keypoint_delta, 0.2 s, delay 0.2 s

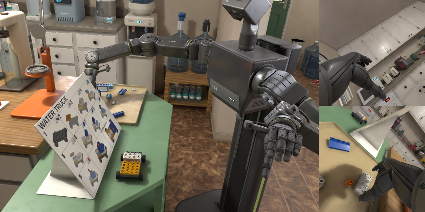R -312 634 1239, 0 100 0, -10 0 -99, 50, tips 13 -4 105, 13 82 106, 5 37 62, -8 34 55, -18 33 50. L 232 352 428, -37 50 -78, 21 87 45, 81, tips 13 10 103, 18 -89 104, 3 -90 105, -11 -90 102, -24 -88 86. Base. Camera 690, 2 47 88, 100 -4 0

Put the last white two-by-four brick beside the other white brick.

R500528496500501501500501501t500500500m500500500r500500500l500500500 L500500500t500500500i500500500m500500500r500500500 B500500500
